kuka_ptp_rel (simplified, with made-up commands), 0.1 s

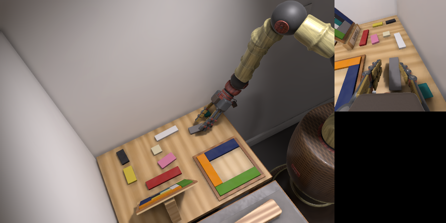R joints 55 26 34 104 -78 -44 32, 508 -358 56, 76 11 -65, 2 -99 -14, 55. Torso joints 179. Base. Camera 760 414 1239, -8 -61 -79, -94 31 -14

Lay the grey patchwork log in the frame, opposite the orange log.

PTP_REL {A1 0.10, A2 0.17, A3 -0.26, A4 -0.12, A5 -0.12, A6 0.48, A7 0.76}
